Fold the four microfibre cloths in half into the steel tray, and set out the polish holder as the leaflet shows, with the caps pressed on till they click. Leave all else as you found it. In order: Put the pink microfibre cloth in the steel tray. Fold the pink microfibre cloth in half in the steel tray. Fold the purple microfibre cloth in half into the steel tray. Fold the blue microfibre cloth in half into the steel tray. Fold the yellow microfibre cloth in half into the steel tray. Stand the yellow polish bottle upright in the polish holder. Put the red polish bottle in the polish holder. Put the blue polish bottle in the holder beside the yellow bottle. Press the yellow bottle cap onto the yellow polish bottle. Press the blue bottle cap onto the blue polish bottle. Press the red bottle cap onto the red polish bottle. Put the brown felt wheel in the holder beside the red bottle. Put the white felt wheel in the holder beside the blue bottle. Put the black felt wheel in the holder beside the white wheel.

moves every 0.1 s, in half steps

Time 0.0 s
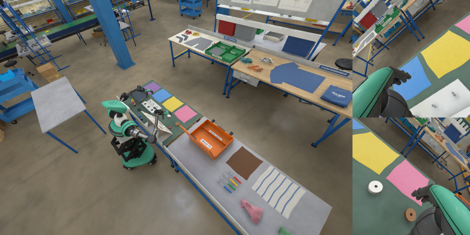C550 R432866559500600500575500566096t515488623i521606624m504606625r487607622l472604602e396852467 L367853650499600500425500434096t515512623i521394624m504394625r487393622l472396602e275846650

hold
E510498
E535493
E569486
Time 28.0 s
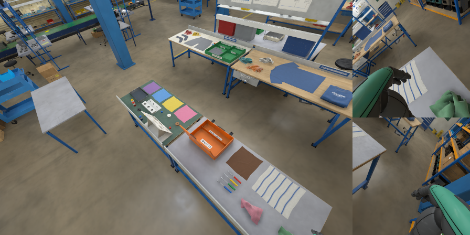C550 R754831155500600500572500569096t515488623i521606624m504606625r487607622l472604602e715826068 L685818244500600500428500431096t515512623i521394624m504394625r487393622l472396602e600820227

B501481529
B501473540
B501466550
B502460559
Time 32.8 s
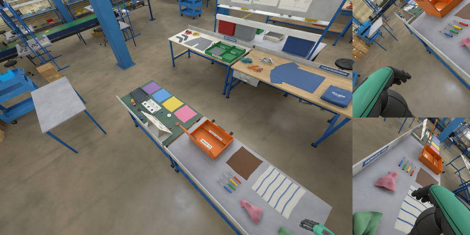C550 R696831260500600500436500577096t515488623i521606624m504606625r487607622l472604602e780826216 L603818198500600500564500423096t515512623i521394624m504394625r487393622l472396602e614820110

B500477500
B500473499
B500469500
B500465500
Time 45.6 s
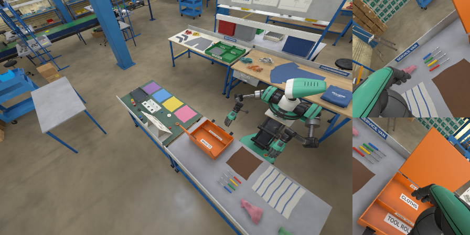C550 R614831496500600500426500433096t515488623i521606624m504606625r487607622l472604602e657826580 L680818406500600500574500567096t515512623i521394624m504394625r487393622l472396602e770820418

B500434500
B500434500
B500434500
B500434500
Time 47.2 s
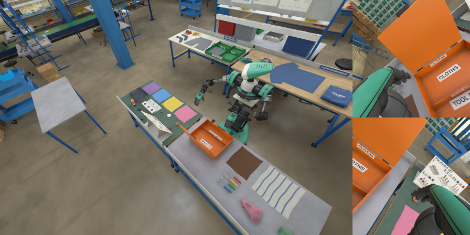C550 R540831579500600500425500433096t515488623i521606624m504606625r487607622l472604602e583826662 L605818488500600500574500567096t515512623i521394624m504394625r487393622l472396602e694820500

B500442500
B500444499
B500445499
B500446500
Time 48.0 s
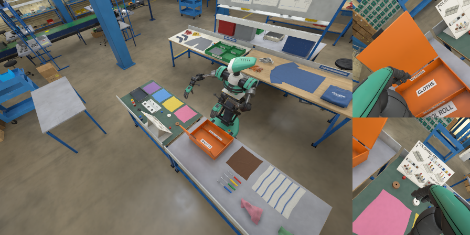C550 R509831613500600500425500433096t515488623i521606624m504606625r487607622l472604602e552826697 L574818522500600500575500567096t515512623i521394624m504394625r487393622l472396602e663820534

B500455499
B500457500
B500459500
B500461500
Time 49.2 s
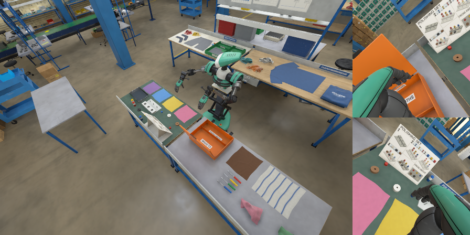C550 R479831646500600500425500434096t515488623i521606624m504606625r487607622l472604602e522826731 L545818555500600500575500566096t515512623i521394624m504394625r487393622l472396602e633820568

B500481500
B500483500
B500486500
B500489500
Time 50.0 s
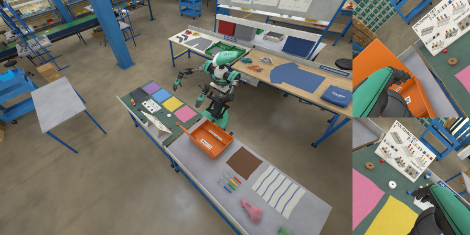C550 R473831653500600500425500434096t515488623i521606624m504606625r487607622l472604602e515826738 L539818562500600500575500566096t515512623i521394624m504394625r487393622l472396602e626820576

hold
hold
hold
E509503
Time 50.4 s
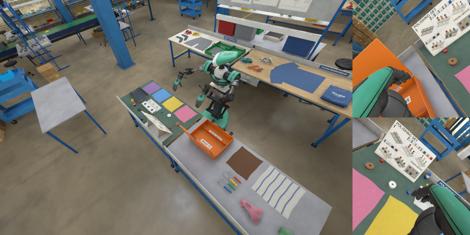C550 R474831652500600500425500434096t515488623i521606624m504606625r487607622l472604602e515826738 L539818561500600500575500566096t515512623i521394624m504394625r487393622l472396602e626820576

E532508
E565516
E599524
E625530
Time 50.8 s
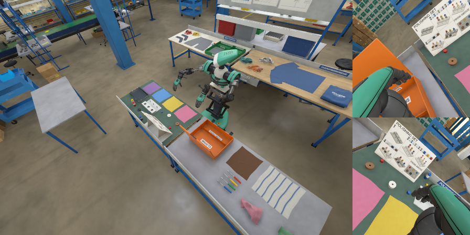C550 R473831652500600500425500434096t515488623i521606624m504606625r487607622l472604602e515826738 L539818561500600500575500566096t515512623i521394624m504394625r487393622l472396602e626820576

E639534
E639534
E624530
E596523
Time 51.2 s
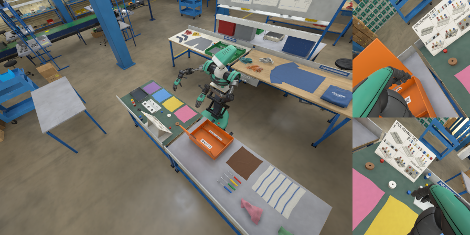C550 R473831653500600500425500434096t515488623i521606624m504606625r487607622l472604602e515826738 L539818561500600500575500566096t515512623i521394624m504394625r487393622l472396602e626820576

E560514
hold
hold
hold
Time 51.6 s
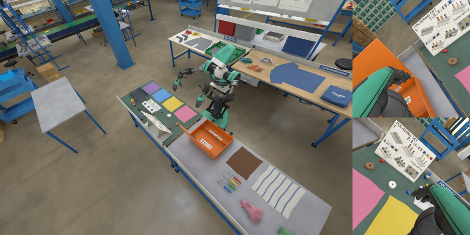C550 R473831652500600500425500434096t515488623i521606624m504606625r487607622l472604602e515826738 L539818561500600500575500566096t515512623i521394624m504394625r487393622l472396602e626820576

hold
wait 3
B504493500
B512481499
B520467499
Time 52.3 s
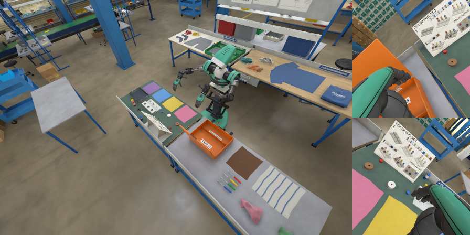C550 R472830653499600500425499434096t515488623i521606624m504606625r487607622l472604602e511826739 L537817562499600500575500566096t515512623i521394624m504394625r487393622l472396602e622820577

B525458499
B528454499
B527457499
B522465499
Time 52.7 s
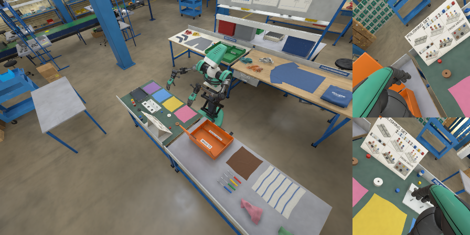C550 R447832661500600500425500434096t515488623i521606624m504606625r487607622l472604602e490826746 L512818570501600500575500566096t515512623i521394624m504394625r487393622l472396602e601820583

B513478499
B505491500
hold
hold
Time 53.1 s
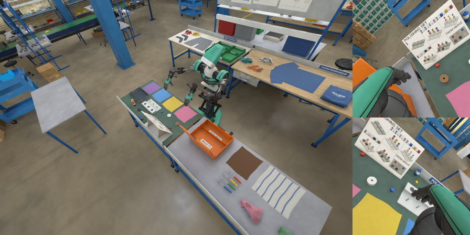C550 R442831663500600500425500434096t515488623i521606624m504606625r487607622l472604602e484826748 L507818571501600500575500566096t515512623i521394624m504394625r487393622l472396602e594820585

hold
hold
hold
hold
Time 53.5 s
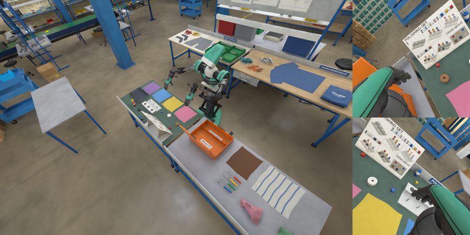C550 R442831663500600500425500434096t515488623i521606624m504606625r487607622l472604602e484826748 L507818571500600500575500566096t515512623i521394624m504394625r487393622l472396602e594820585

hold
hold
hold
R500502500 L500502500
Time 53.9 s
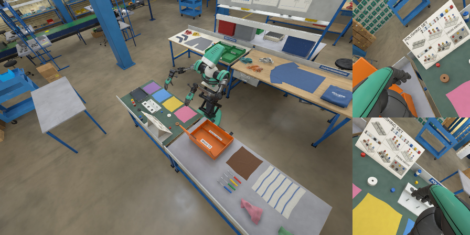C550 R442831663500600500425500434096t515488623i521606624m504606625r487607622l472604602e484826748 L507818571500600500575500566096t515512623i521394624m504394625r487393622l472396602e594820585

R497512501e500516496 L497512501e494518503
R498526499e498536492 L498526499e486538504
R499542497e496554491 L498542499501500498500e485558503
R499552497501500498500e496560491 L499552497e486566501
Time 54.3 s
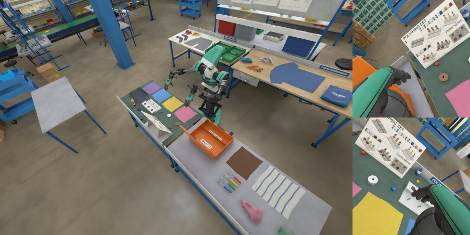C550 R442837663500600500425500434096t515488623i521606624m504606625r487607622l472604602e484832747 L507823571501600500575499566096t515512623i521394624m504394625r487393622l472396602e592827586

R498556499e498560495 L498556499e487568502
R500544500e496552495 L500546500e488558500
R501538503e495548497 L501540503e488552498
R501536503e493548496 L502538501e489550496
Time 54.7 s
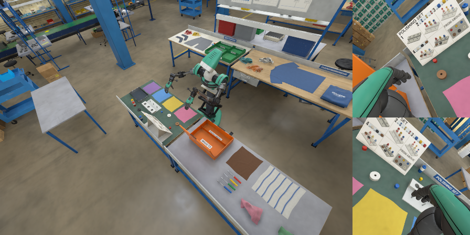C550 R442848662501600501425501434096t515488623i521606624m504606625r487607622l472604602e483844746 L507834571501600500575499566096t515512623i521394624m504394625r487393622l472396602e590841586

R500540500e493550496 L500538500e486552497
R500538500e492550493 L500536500e484552496
R502538501e492552493 L500538500e483556497
R502532501e491550492 L501532503e481554496
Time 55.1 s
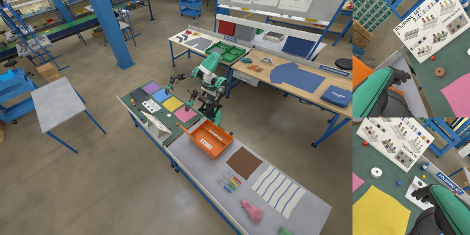C550 R442856662501600501425501434096t515488623i521606624m504606625r487607622l472604602e481855745 L507843571501600500575499566096t515512623i521394624m504394625r487393622l472396602e587852585

R502520501499500502500e488544489 L503518504e479544497
R502504501e493524492 L503502502e484524500
Re497506496
L502494501499500502500
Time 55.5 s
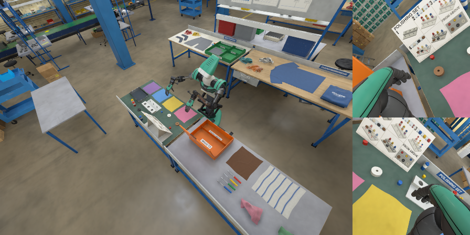C550 R442858662500600500425500434096t515488623i521606624m504606625r487607622l472604602e480861743 L507845571500600500575500566096t515512623i521394624m504394625r487393622l472396602e583858585

R503502502
hold
E502500
E515495
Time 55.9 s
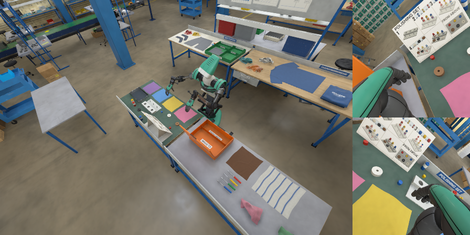C550 R442858663500600500425500434096t515488623i521606624m504606625r487607622l472604602e480861744 L507845571500600500575500566096t515512623i521394624m504394625r487393622l472396602e584858585

E536488
E550483
E544485
R500502500
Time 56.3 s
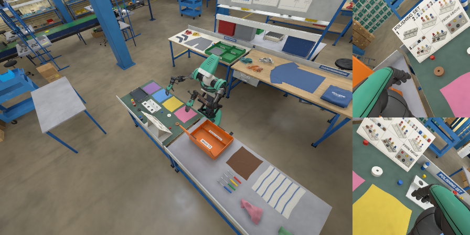C550 R442858663500600500425500434096t515488623i521606624m504606625r487607622l472604602e480861744 L507845571500600500575500566096t515512623i521394624m504394625r487393622l472396602e584858585

hold
hold
hold
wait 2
R501500498 L502502501m500501500r500501500
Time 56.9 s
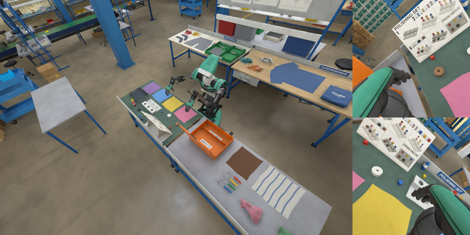C550 R442859663500600500425500434096t515488623i521606624m504606625r487607622l472604602e480861744 L507845571500600500575500566096t515512623i521394624m504394625r487393622l472396602e584858585

R511500488500498500500t500506501i500494501m500494500r500494500l500496502 L500506506500502500500t500494501i500506501m500506500r500506500l500504502
R522504474498498499500t500511501i500489501m500488500r500488500l500491504 L499514510502502501500t500489501i500511501m500512500r500512500l500509504
R541510453497496497500t500511501i500488501m500488500r500488500 L500528516503504503500t500488501i500512501m500512500r500512500
R555514437496494499500t500512500i500488500m500488500r500488500 L500540521503506503500t500487500i500512500m500512500r500512500l500504502
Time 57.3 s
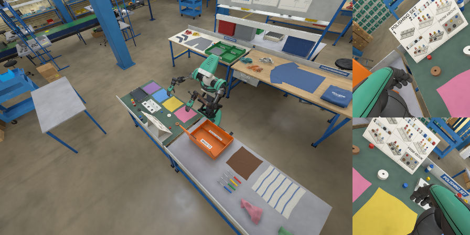C550 R449860655501600499426500432080t515499624i521593626m504594625r488594622l472596606e480862740 L507849574499600501576500564079t515500624i521407626m504406625r488406622l472404606e585861585

R560520428494492498500t500509500i500494500m500493500r500494500l501495503 L499548526505508504500t500494500i500503500m500502500r500506500l500505503
R560528428495492496500t500512500i500495500m500497500r500495500l501494503 L499552526503508505500t500488500i500506500m500503500r500506500l501507503
R558534434495492496500t500502500i500499500m500498500r500498500l501492503 L497554524503506505500t500498500i500501500m500502500r500502500l501508502
R553538440494492498500t500503500i500499500m500499500r500496500 L499556523505506504500t500497500i500504500m500505500r500504500
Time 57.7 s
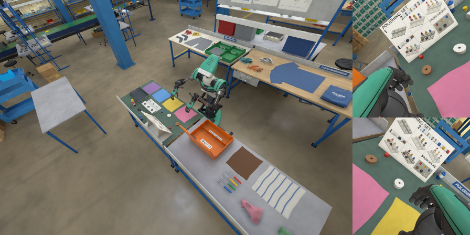C550 R461866640503600496430499428064t515509624i521587626m504589625r488588622l473588609e481867730 L506861579495600504580501560065t515491624i521412626m504411625r488412622l473412609e589870588

R547542446493492496500t501518498i500490499m500493499l500497500 L500560521505508504500i500503500m500505500l500502500
R544544450493492496500t500501500i500499500m500498500r500498500 L500562518505508504500t500491500i500504500m500502500
R538548456495494496500t500504500i500497500m500497500r500499500 L500564516505506504500t501474496i500512499m500506499
R532552464495494496500t499490500i500503500 L499566513503506505500t500496500i500502500m500502500
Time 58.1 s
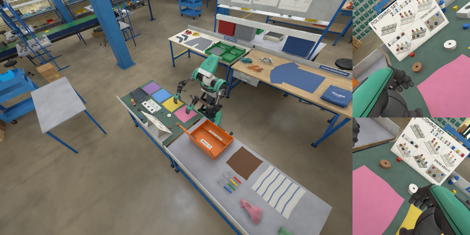C550 R470877630506599492434498425054t515515624i521583625m504585625r488586622l473587609e484873725 L506874583493599507583502556042t516476623i521421625m504416625r488415622l473413609e596879591

R525552471494492498500t500494500m500499500 L499566513503508505500t500509500i500497500
R521554476494492498500i500501500 L499568513505508504500
R516558482 L499570510m500499500
R512564486497498497500 L500574506502502501500
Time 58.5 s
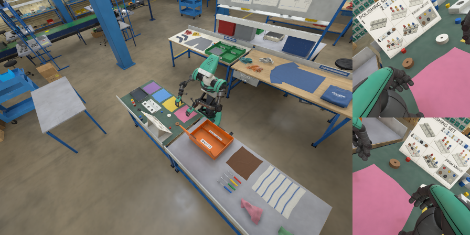C550 R474889625508599489438497422060t515509624i521584625m504584625r488585622l473587609e488878726 L505889586491599510585503552059t515490624i521416625m504416625r488415622l473413609e603886595

R509572489 L499574504
R508574494 L499572504
R505556497 L500554503
R501536498 L502536501
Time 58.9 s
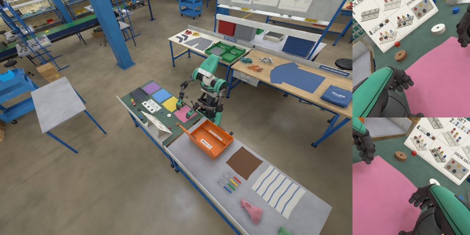C550 R476902624509599489438497422060t515509624i521584625m504584625r488585622l473587609e492883729 L505903586490599510585503552060t515490624i521415625m504416625r488415622l473413609e608891599

R500518500 L502516501
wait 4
R500498500
hold
R500498500
hold
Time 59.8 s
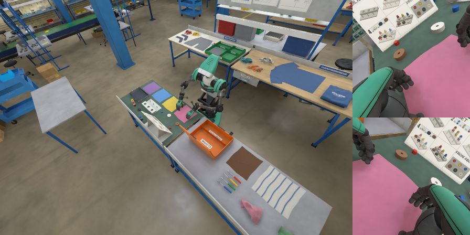C550 R476904624509599489438497422060t515509624i521584625m504584625r488585622l473587609e492884729 L505904586490599510585503552060t515490624i521415625m504416625r488415622l473413609e609891599

L500500500
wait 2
R500506500 L500506500
R500514500 L500514500
R500518500 L500518503
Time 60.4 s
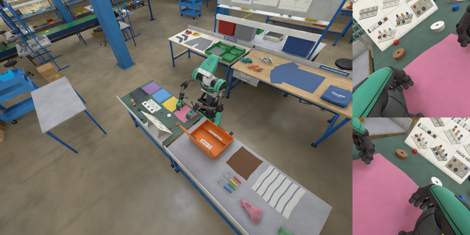C550 R476905624509599489438497422060t515509624i521584625m504584625r488585622l473587609e493884729 L505905586490599510585503552060t515490624i521415625m504416625r488415622l473413609e610891600

R501518498 L499518502
R503516500 L500514500
R502512501 L500512500
R498510499
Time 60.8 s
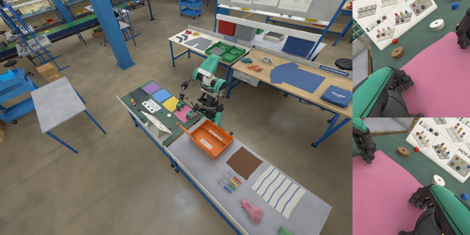C550 R476908624509599489438497422060t515509624i521584625m504584625r488585622l473587609e494885730 L505907586490599510585503552061t515491624i521415625m504415625r488415622l473413609e610892600

R500508497 L502510501t499500501
R500510497
L501508498
R500508500t500501500
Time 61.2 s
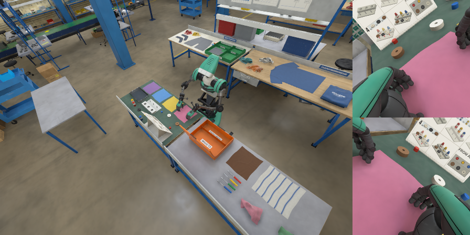C550 R476909623509599489438497422061t515508624i521584625m504584625r488585622l473587609e493885730 L505907587490599511585503552060t515490625i521415625m504415625r488415622l473413609e610892600

hold
Rt499502500 L500508500t499502500
R500506500m500501501 L500506500
Rt499502501
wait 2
Rm500501500 L501506498500500500500
R498508499501500498500 L501508498503500497500
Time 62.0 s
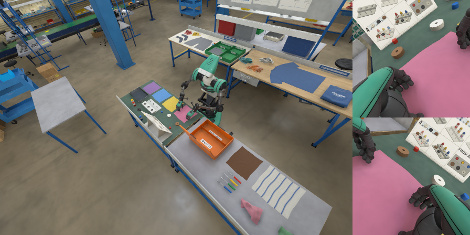C550 R476908623509599489438497422060t515509625i521584625m504584626r488585622l473587609e493885730 L505907587490599511585503552060t515490625i521415625m504415625r488415622l473413609e610892600

Rt500503500i500498500m500499500r500495500l500496500 L498508499504500495500t499503499
R498506499501500498500t500508499i500495500m500497500r500493500l500494500 L498506499504500495500
R500506500503500497500t501515499i500492500m500496500 L500506500504500495500
Rt501515498i500492499m500494499r500496500l500496500 Lt500499500
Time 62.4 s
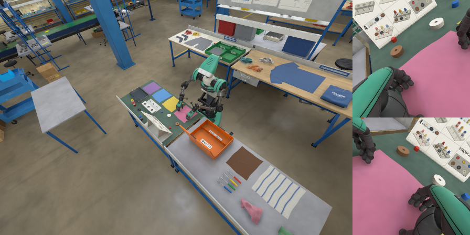C550 R476908623510599490438498422051t516516624i521580625m504583625r488579622l473581609e493885729 L505907586493599513585499552062t515493624i521415625m504416625r488415622l473413609e608891600

Rt500508499i500494500m500492500r500494500l500495500 L500508500
R502508501i500496500m500491500r500493500l500493500
Rt499498500r500493500l500494500 L502508501m499499502
Rm500492500r500495500l500495500
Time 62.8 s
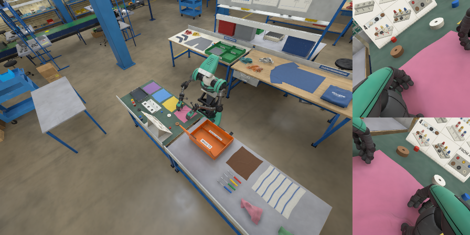C550 R476908623510599489438498422039t516523623i521573625m504581625r488572622l473574609e493885729 L505907586493599513585499552061t515491624i521415625m504416625r488415622l473413609e608891600

Rt500497501
R503510503l500498500
Rr500499500
Rt500499500l500499500
Rr500499500 Lm500498501
Rt500499500
hold
Rt500499500i500501500 L502510501501500498500
